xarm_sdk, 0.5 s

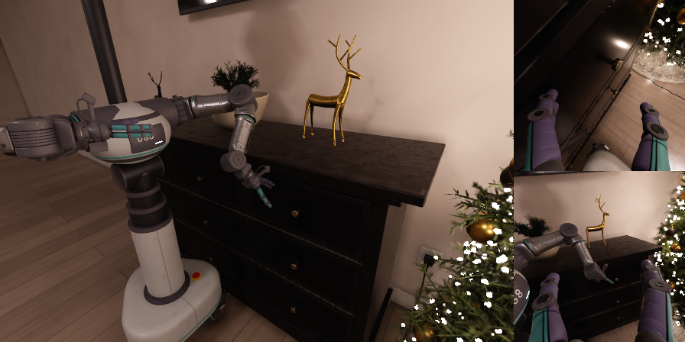R 293 -103 1003, 23 97 -7, 97 -23 -5, 83, tips 0 -50 96, 8 49 97, -8 49 97. L 379 234 708, 44 48 -76, 52 -83 -22, 83, tips 0 50 96, 8 -49 97, -8 -49 97. Camera 819 -362 1120, -58 71 -40, 78 62 -4
right.set_servo_cartesian([293.3, -102.9, 1002.5, -146.4, -85.3, 43.0])
right.set_gripper_position(850)
right.move_thumb(0.0, -49.8, 96.1)
right.move_index(7.6, 49.0, 96.9)
right.move_middle(-7.6, 49.0, 96.9)
left.set_servo_cartesian([378.8, 233.7, 708.0, -163.9, -38.0, 22.0])
left.set_gripper_position(850)
left.move_thumb(0.0, 50.2, 95.7)
left.move_index(7.6, -48.8, 96.9)
left.move_middle(-7.6, -49.1, 96.7)

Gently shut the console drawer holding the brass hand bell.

right.set_servo_cartesian([293.9, -101.6, 1002.8, -147.1, -85.2, 43.6])
left.set_servo_cartesian([377.2, 218.0, 711.6, -164.1, -37.9, 21.8])
left.move_thumb(0.0, 50.1, 95.7)
left.move_index(7.6, -55.2, 93.6)
left.move_middle(-7.6, -49.2, 96.6)
